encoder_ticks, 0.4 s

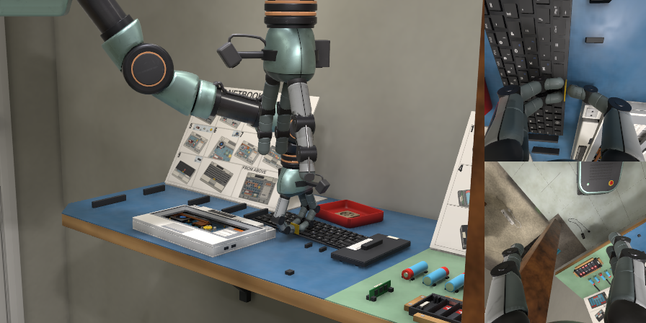R joints -32 120 128 -89 47 136, 365 -368 304, 0 0 -100, 0 100 0, 126, tips 0 -75 146, 12 74 147, -12 74 147. L joints 28 -2 46 -7 -72 36, 553 232 12, 3 8 -100, -84 -54 -7, 5, tips 0 12 130, 12 -10 131, -12 -10 131. Torso joints 941. Base. Camera 138 -1166 467, 21 96 -20, 98 -21 0
1688,3415,3504,1037,2587,3597,126,0,-75,146,12,74,147,-12,74,147,2368,2021,2570,1971,1226,2453,5,0,12,130,12,-10,131,-12,-10,131,941,0,0,2048

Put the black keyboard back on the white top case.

1689,3414,3505,1037,2588,3598,126,0,-75,146,12,74,147,-12,74,147,2363,2021,2589,1971,1213,2452,0,0,8,129,12,-5,130,-12,-4,131,941,0,0,2048
